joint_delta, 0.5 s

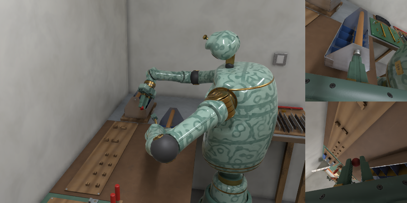R joints 72 40 -63 91 123 -80 88, 532 -97 159, 5 69 -73, -37 -66 -65, 19. L joints 74 68 -100 133 122 -22 -43, 325 90 115, 6 -89 -44, -97 -17 20, 0. Torso joints 339. Base. Camera -59 1295 786, 33 -87 -37, -93 -36 1

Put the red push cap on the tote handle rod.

R382678554585644567503481 B500500500
